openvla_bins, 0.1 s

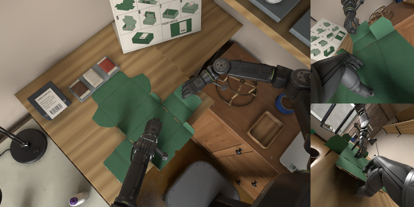R 140 -29 976, -41 48 78, -74 32 -58, 14, tips 14 20 90, 14 58 91, 6 37 63, -8 34 56, -18 33 50. L 0 126 937, -8 28 96, -37 88 -29, 67, tips 12 2 104, 18 -78 105, 3 -77 105, -11 -79 102, -23 -80 90. Base. Camera 943, 6 -30 -95

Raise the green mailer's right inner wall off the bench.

128 128 125 128 129 128 33 128 128 128 128 126 128 128 128 128 128 128 128 128 128 128 128 128 128 128 128 128 205 128 128 128 128 128 128 128 128 128 128 128 128 128 128 128 128 128 128
